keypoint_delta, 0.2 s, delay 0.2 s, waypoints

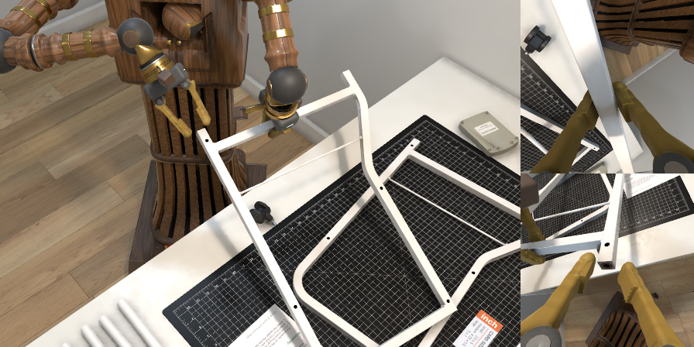R -123 860 866, 54 72 -43, -84 46 -28, 30. L 38 901 902, -10 91 39, -50 -39 78, 13. Camera 1878, 1 76 65, 100 -1 0

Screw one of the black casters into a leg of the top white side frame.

R540491521430544480434482451 L499499500508505491496495510
